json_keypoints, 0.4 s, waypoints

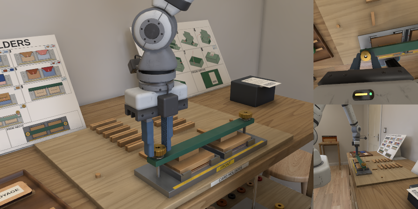R 441 216 914, 0 0 -100, -30 -95 0, 29. Base. Camera 101 644 1191, 59 -74 -33, -79 -62 -2
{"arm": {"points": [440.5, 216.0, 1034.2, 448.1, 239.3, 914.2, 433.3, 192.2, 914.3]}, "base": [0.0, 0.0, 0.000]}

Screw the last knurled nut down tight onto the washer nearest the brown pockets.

{"arm": {"points": [440.8, 216.0, 1034.1, 459.6, 221.4, 914.1, 421.9, 210.0, 914.2]}}
